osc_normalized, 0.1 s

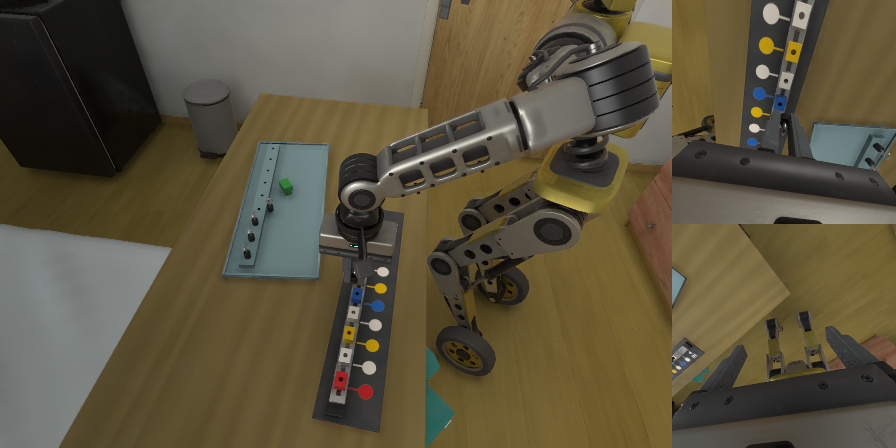R 341 -16 300, 0 0 -100, 0 -100 0, 110. L 175 637 83, 0 0 -100, 91 42 0, 12. Base. Camera -30 984 641, 39 -56 -73, -81 -59 1

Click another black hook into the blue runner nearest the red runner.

[0.000, 0.000, 0.000, 0.000, 0.000, 0.000, -1.00, -0.009, 0.004, -0.014, 0.011, 0.002, -0.008, 1.00, 0.000, 0.000, 0.000]
